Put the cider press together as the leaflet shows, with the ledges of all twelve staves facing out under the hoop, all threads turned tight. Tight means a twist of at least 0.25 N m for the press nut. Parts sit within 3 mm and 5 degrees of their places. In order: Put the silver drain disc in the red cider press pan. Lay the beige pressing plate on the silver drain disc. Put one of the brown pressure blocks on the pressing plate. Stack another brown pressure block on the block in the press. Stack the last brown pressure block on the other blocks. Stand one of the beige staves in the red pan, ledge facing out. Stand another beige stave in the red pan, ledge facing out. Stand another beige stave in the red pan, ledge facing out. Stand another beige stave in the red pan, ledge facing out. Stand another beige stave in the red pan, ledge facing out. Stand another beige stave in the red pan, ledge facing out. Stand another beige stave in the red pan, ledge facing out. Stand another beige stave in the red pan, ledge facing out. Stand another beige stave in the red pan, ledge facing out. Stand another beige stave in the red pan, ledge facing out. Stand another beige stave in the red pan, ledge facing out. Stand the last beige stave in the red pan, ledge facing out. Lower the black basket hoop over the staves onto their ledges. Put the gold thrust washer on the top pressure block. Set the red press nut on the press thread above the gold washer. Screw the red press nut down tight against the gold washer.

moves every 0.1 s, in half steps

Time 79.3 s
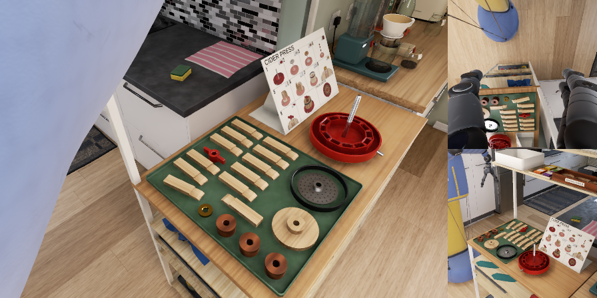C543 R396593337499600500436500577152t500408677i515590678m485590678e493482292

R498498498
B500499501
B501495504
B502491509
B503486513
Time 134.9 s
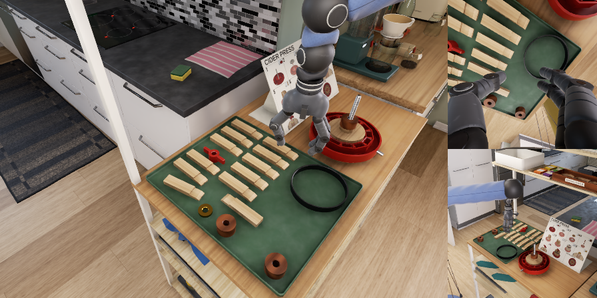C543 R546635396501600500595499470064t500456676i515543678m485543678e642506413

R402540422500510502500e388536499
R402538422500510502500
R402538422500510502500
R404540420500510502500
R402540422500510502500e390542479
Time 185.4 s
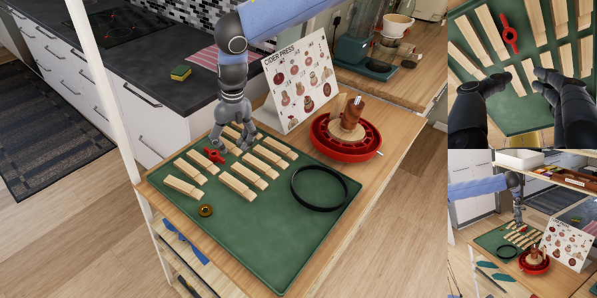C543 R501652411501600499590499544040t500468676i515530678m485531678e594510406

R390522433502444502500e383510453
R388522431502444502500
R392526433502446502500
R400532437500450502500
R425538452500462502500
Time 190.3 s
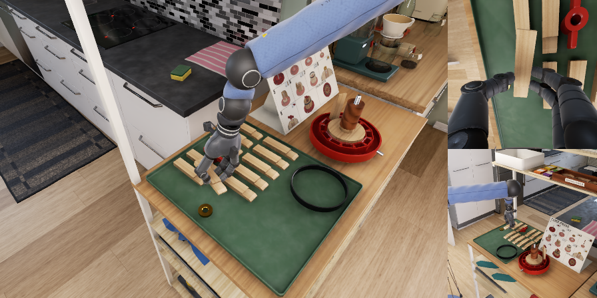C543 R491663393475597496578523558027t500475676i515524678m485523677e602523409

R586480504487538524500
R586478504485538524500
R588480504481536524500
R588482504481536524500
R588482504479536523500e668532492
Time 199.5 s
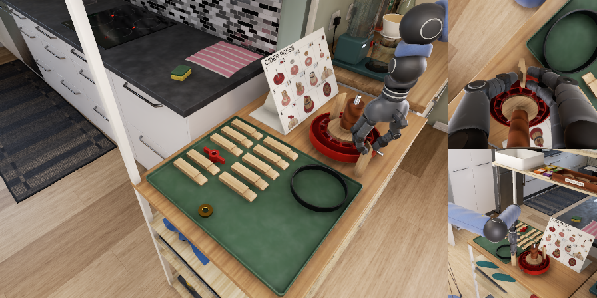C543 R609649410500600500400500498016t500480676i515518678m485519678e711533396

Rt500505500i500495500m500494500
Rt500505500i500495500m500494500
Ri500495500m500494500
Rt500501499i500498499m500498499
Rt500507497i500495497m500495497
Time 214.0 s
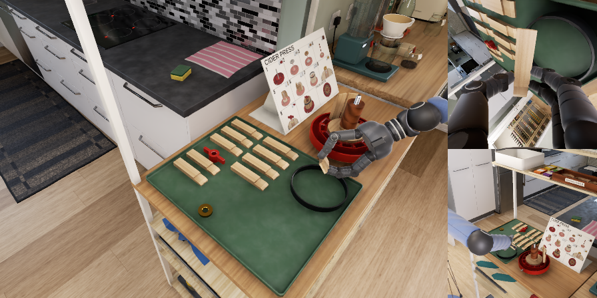C543 R575652397419558495550565442027t500474676i515524678m485523678e734537378

R605498523439530545500
R601504527437526544500
R589510528441520541500
R575514526447514535500
R563516524451510533500e474548519
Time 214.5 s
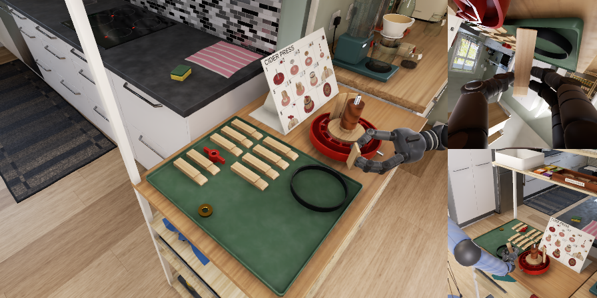C543 R601651404403523495513534407027t500474676i515524678m485523678e743543368

R555522521457508529500
R546530517463506525500
R532536509474506519500
R512534500486504510500
R500526498496502504500
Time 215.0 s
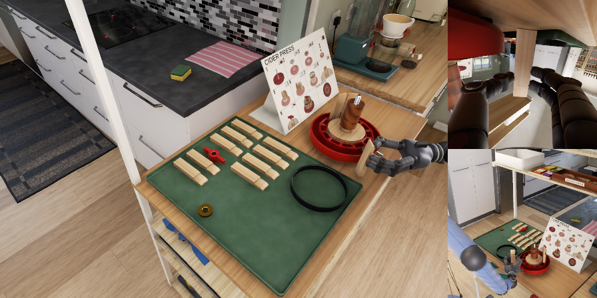C543 R614659409400501497503504400026t500474676i515524678m485523678e737556372

hold
R496502496
hold
hold
Rt500508497i500493498m500493498
Rt500501500i500499500m500499500
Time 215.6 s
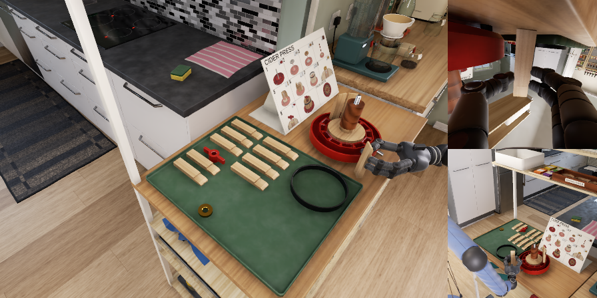C543 R614660409400500497503504400027t500474676i515524678m485523678e736558373

Rt500499500i500502500m500502500
Rt500498500i500503500m500503500
Rt500497500i500504500m500504500
Rt500494500i500506500m500506500
hold
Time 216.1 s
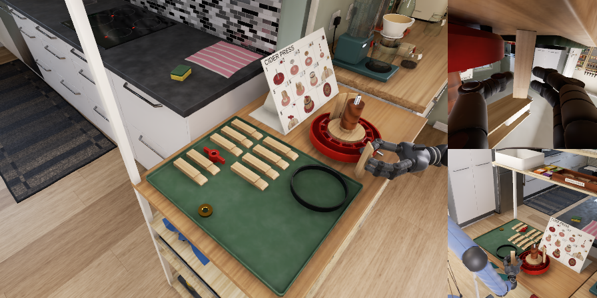C543 R613661409400500497503504400039t500468677i515530678m485529678e735558373

Rt500498500i500503500m500504500
hold
hold
R510494498
R528490499
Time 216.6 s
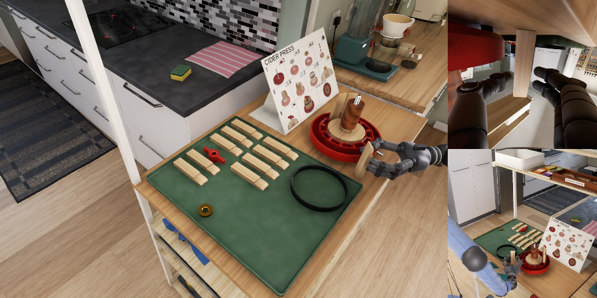C543 R614661409400500497503504400042t500467677i515531678m485532678e736558373

R544476499494504494500
R548454497484514486500
R538436495479524477500
R520430492475528471500
R504428494471530469500
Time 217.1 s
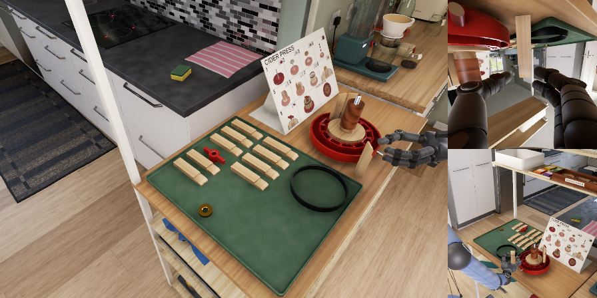C543 R624648410402517513484488402042t500467677i515532678m485532678e752540359

R498424496467534465500
R498422496463536461500t500504500i500496500m500495500
R494430494463536461500t500512500i500488500m500488500
R488446496463536461500t500505499i500496499m500496499
R478468497461536461500t500502500i500498500m500497500
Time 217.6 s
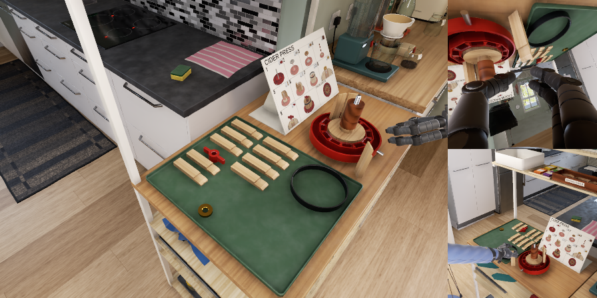C543 R622633410422554531447469421027t500475676i515525678m485524678e766523337

R470484497461538459500t500501500i500499500m500499500
R468494497465536461500t500509498i500493499m500493499
R468498499467534463500t500503500i500497500m500497500
R470500499467532465500t500503499i500497499m500497499
R468500499467532465500t500498501i500501500m500500501
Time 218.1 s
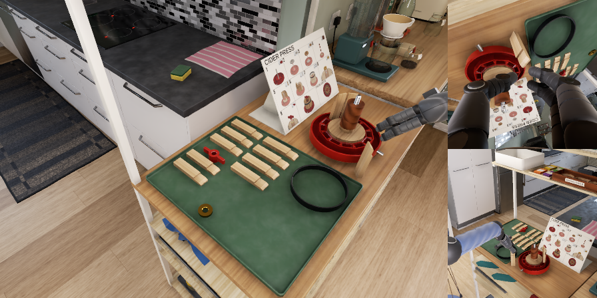C543 R616633409454584529417471452019t500479676i515521677m485520678e758528352

R470502499467532465500t500502500i500498500m500498500
R472508501467532465500t500508497i500494498m500493498
R472512499467532465500t500514495i500489497m500489496
R474518499467534463500t500497502i500501501m500501501
R476522497467534463500t500492503i500504502m500505502e369510607
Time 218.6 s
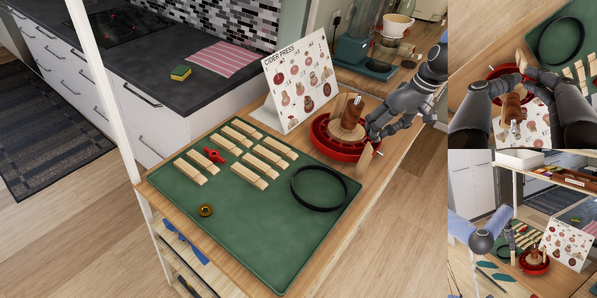C543 R611637410486598512402488485008t500485675i515516677m485515677e730536382

R480520498473528469500e388492583
R484514498481520478500t500497501e417480558
R492508494488510488500e453484531
Re482492512
hold
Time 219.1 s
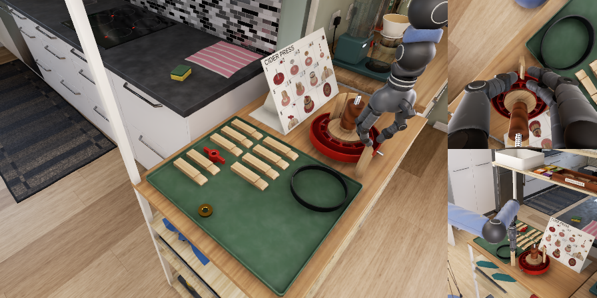C543 R609640410500600500400500498017t500479677i515519678m485519678e713533394

hold
hold
hold
R496498498
hold
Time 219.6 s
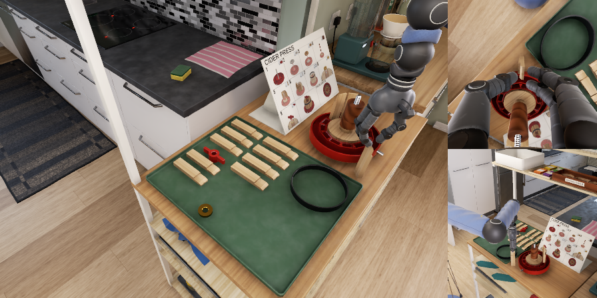C543 R609640410500600500400500498017t500479677i515519678m485519678e712533395

R498498496
hold
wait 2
R502500496500502500500
R504504496500504500500e502496498
R502510496e500492500
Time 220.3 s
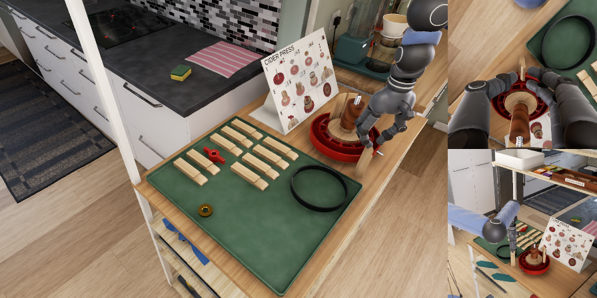C543 R609641409500600500400500500017t500479677i515519678m485519678e713533395

R500516496e496492502
R498524496500500500500e498492502
R500528498e494488504
R500524498
R500514496
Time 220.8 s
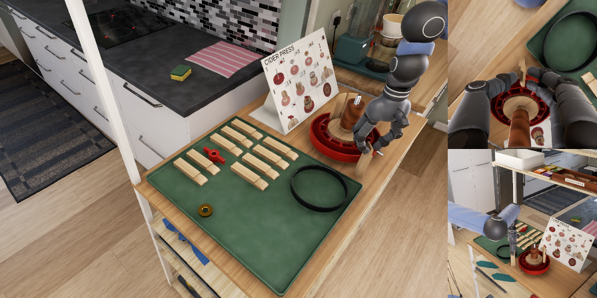C543 R609647410500600500400500500017t500479677i515519678m485519678e711530396

R500506496
hold
hold
Rt500504500i500497500m500496500
Rt500505500i500496500m500495500
Rt500505500i500496500
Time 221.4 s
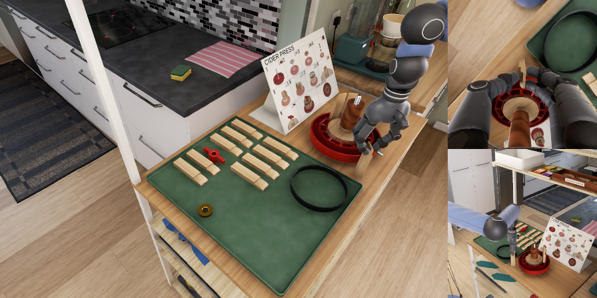C543 R609648409500600500400500500011t500483677i515516678m485516678e711531396

Rt500505500i500496500m500495500
Rt500505500i500496500m500495500
Rt500501500i500500501m500499500
R500498496t500506497i500496498m500496498
Rt500511494i500492496m500492496
Rt500515493i500489495m500489495
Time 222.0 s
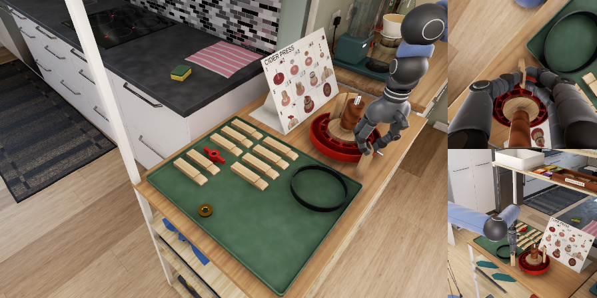C543 R609649409500600500400500500005t500486676i515514678m485513678e711531396

hold
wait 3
R500494496
hold
hold
hold
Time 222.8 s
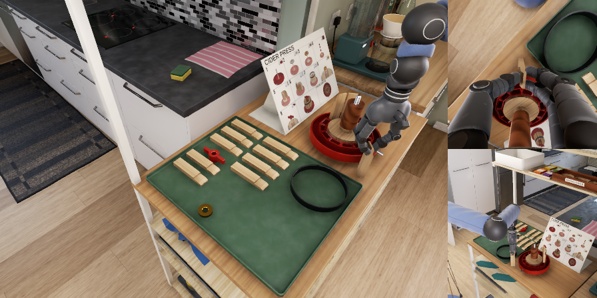C543 R610648409500600500400500500005t500486676i515514678m485513678e711531396

R496476498500496500500e498480502
R492454500500486500500
R478434501500460500500
R468432501498432498500
R458436515498414498500e459454521
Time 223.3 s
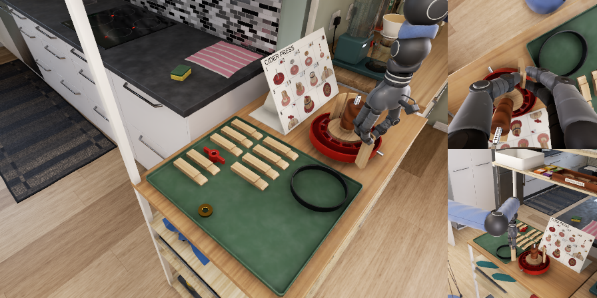C543 R605636410500600499406500465005t500486676i515514678m485513678e708525397

R455444533498408498500
R461456553498410500500
R464468565498412500500e464480517
R468474575500416500500e450458519
R470478579500418500500e440430519
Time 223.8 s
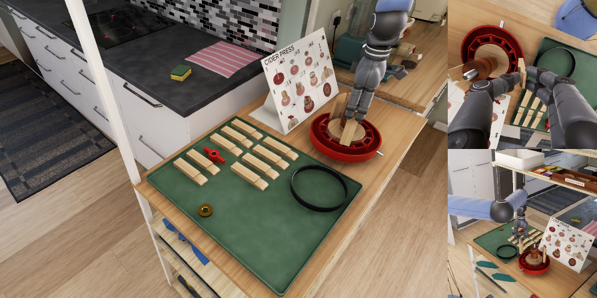C543 R596627424501600498453499412005t500486676i515514678m485513678e696515403

R472482581500420500500e440424515
R476484581500418500500e444446513
R480490582500418500500e450474513
R488498582498418502500e456490513
R496506582498418500500e456496513
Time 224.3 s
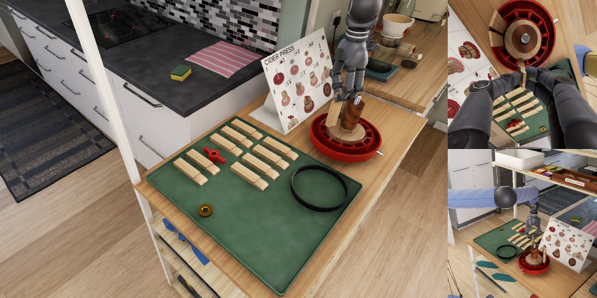C543 R591626449502600497531497405005t500486676i515514678m485513678e682502406

R502512578500418500500e456498513
R508518574500420502500e460500511
R517524554500444502500
R523528529502474500500
R518520506
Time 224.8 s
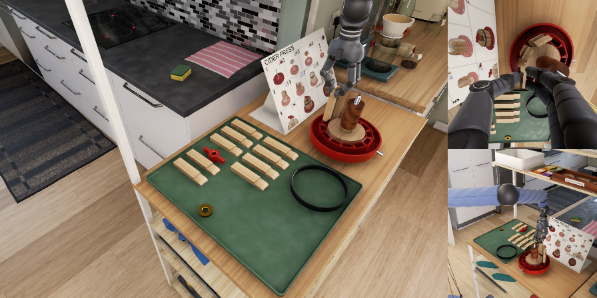C543 R594631464503600497571496430005t500486676i515514678m485513678e674502408

R508506498502498500500
hold
hold
hold
R498498498
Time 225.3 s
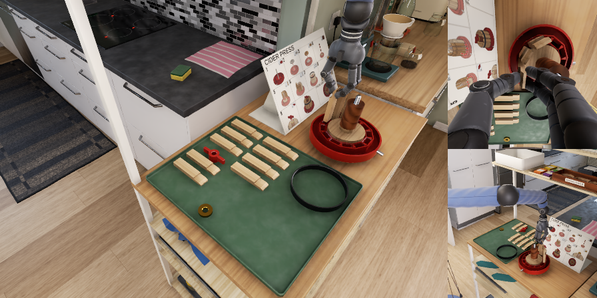C543 R594633464503600498572497431005t500486676i515514678m485513678e675502408

R496502498500498500500
R496504498
R496506496500498500500
R498506496500498500500
R498506496
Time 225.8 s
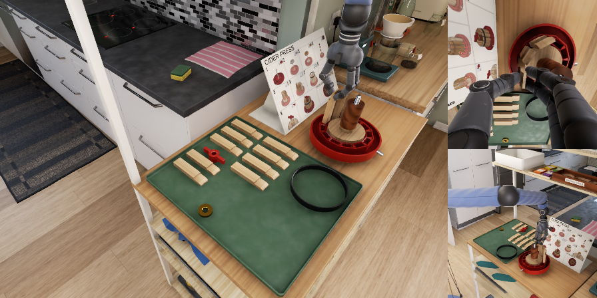C543 R594635464503600498573496432005t500486676i515514678m485513678e674503409

R500506496
R500508496t500512495i500489496m500488495
R500508496
R498508496
R498506496
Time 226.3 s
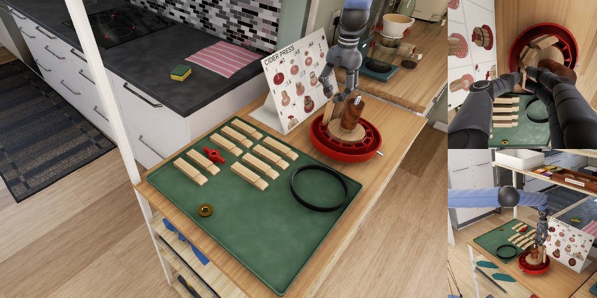C543 R594638464503600498573496432005t500486676i515514678m485513678e673505409

R500506498
R500506498
R500508496e498522504
R498508496e500528504
R500508498e500530504
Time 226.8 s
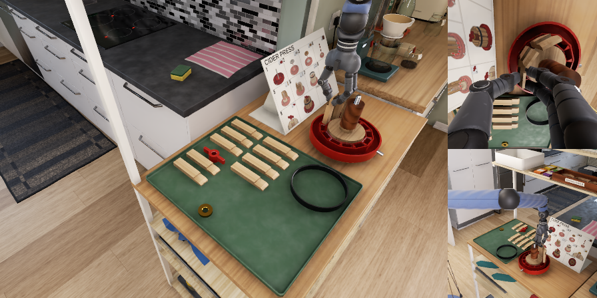C543 R594641464503600498573496432005t500486676i515514678m485513678e673508409

R500506498e496524504
R498506496
hold
R500496496
R500496498
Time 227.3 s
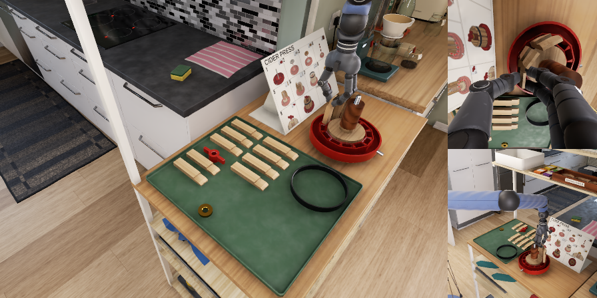C543 R594641464503600498573496432005t500486676i515514678m485513678e674510410

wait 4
Rt500506498i500495498m500494498
Rt500501500i500499500m500499500
Rt500499500i500501500m500501500
Rt500497500i500503500m500503500
hold
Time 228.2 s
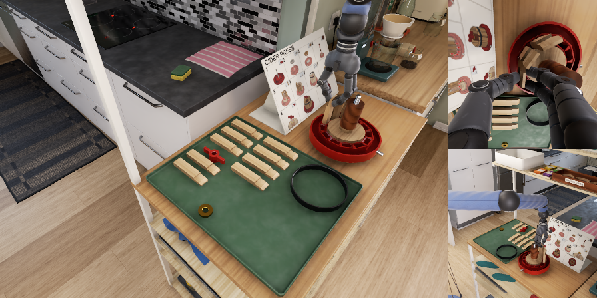C543 R594641464503600498573496432008t500484677i515515678m485515678e674510410

hold
Rt500499500
Rt500499500m500501500
R498484496t500499500
R498462496t500499500
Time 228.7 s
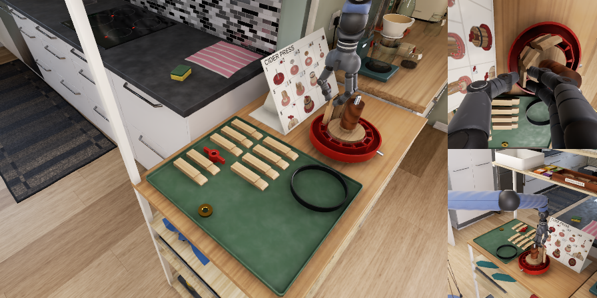C543 R594640464503600498573497432013t500482677i515517678m485517678e674510409

R486448488500492500500t500492500i500508500m500508500
R467446469500480500500t500486500i500513500m500513500
R439468448500464500500t500488500m500512500
R418504430500452502500e448492511
R404530422498444502500i500503500
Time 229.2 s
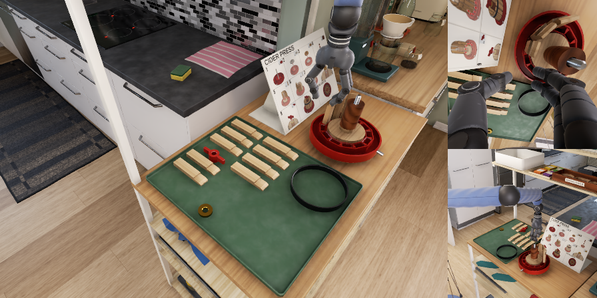C543 R583633455502600499587497451038t500469677i515529678m485530678e670504410

R402538420498442502500
R404538418500442502500
R406538416500444502500
R406536418500444502500e418514510
R404536418498442502500e410512508
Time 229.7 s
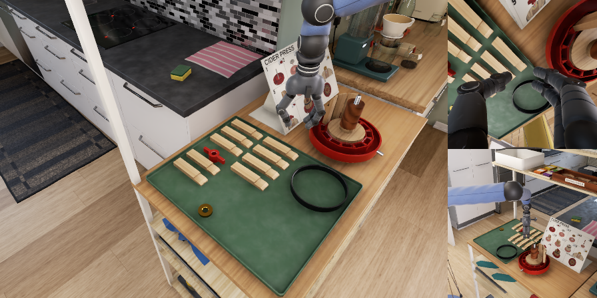C543 R555645432502600500600498506040t500468677i515530678m485531678e650507413

R402538418500442504500e408512504
R404538418500442504500
R406538418500444502500
R404536420500444502500
R408540422500446502500
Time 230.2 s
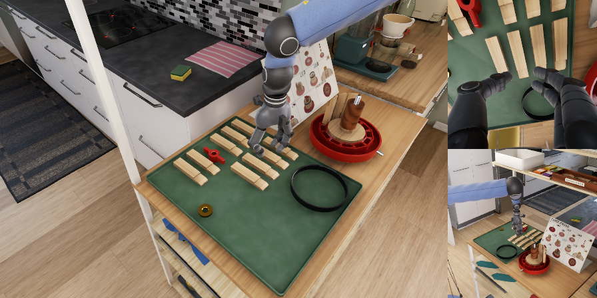C543 R530655411501600500583499555040t500468677i515530678m485531678e624510413

R416544428500448502500e400522486
R437548444500462502500e424526488
R465548469500480502500
R490536490500494502500
hold
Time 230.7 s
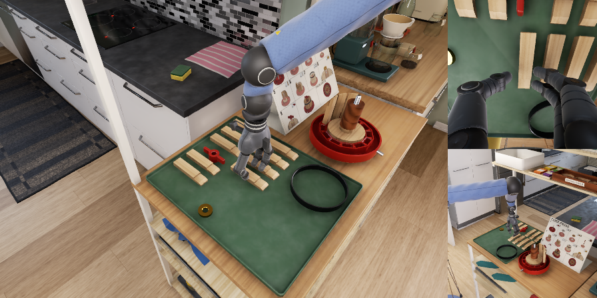C543 R519667402500600500568500573040t500468677i515530678m485531678e607516410

R500500498
hold
hold
hold
hold
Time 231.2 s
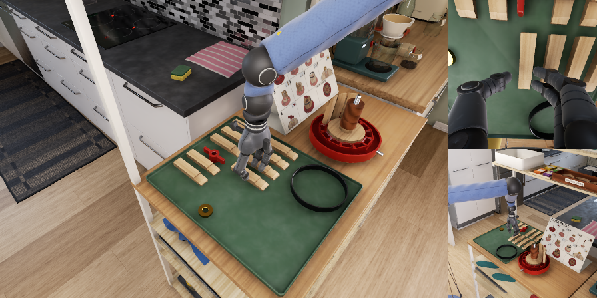C543 R519667402500600500568500573040t500468677i515530678m485531678e607517410

R500506498
R500516498
R500528498
R500532498
R500528498
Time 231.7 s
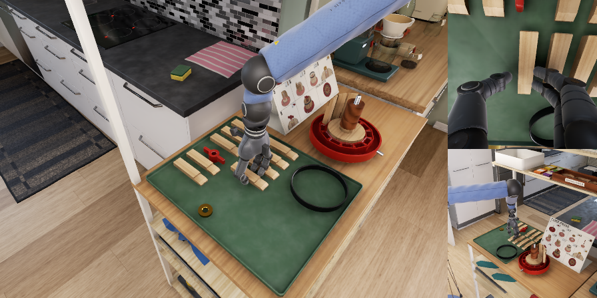C543 R519673402500600500568500573040t500468677i515530678m485531678e606521410

R500518498
R500508498
R500502496
R496500492
R492500490
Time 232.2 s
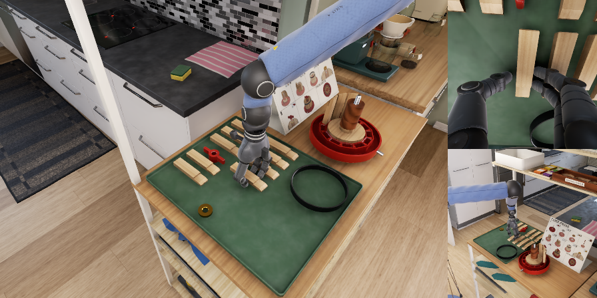C543 R519676402500600500568500573040t500468677i515531678m485531678e605523410

R492500490
R496500494
hold
Rt500504500i500496500m500496500
Ri500495500m500495500
Rt500505500m500495500
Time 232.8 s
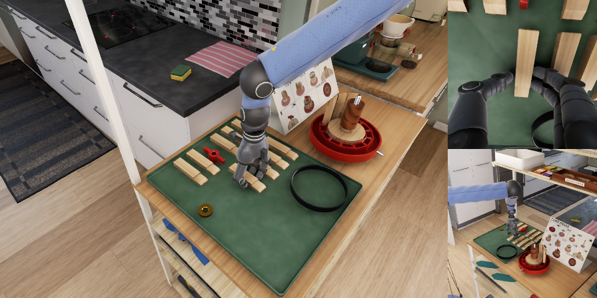C543 R518676401500600500568500573035t500471676i515528678m485528678e604523410

Rt500505500i500495500m500495500
Ri500495500m500495500
Rt500499500i500501500m500495500
Rt500504499i500498499m500498499
Rt500511497i500493498m500494498
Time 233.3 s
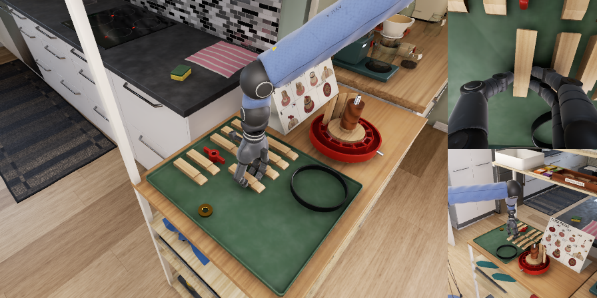C543 R518675401500600500568500573030t500472677i515526678m485524678e604523410

Rt500517494i500487496m500490496
Rt500518494i500487496m500488496
Ri500486496m500487496
Rt500517494
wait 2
R504478498
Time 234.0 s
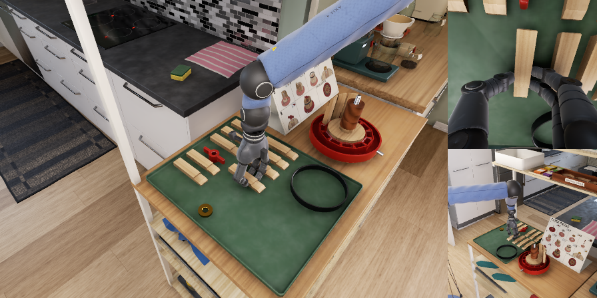C543 R518675401500600500568500573027t500475676i515524678m485523678e604523410

R510458496500506504500e524476505
R530450495496520514500e576466516
R552458493493534522500e627484523
R566464494491542526500e656502522
R566472492489542528500
